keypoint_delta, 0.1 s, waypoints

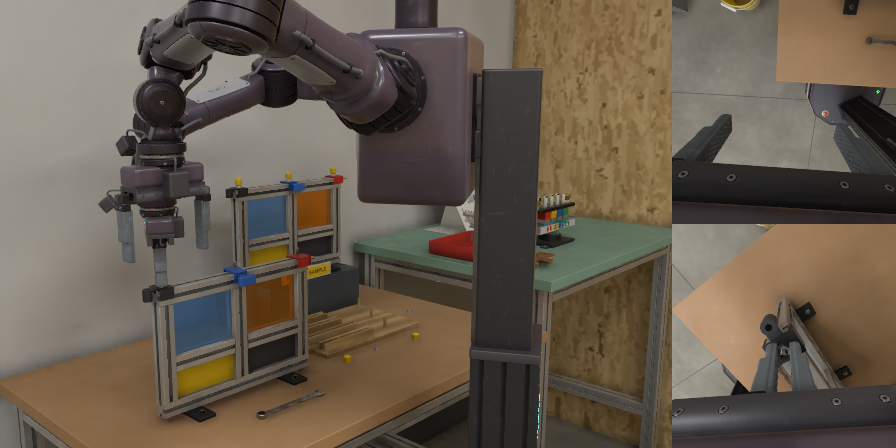R -325 346 1294, 0 100 0, -29 0 96, 12. L -247 228 1028, 0 100 0, 72 0 69, 110. Base. Camera 1344, 0 19 98, 100 1 0

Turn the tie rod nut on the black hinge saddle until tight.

R500501501480500513520500485 L499500500501500500501500500
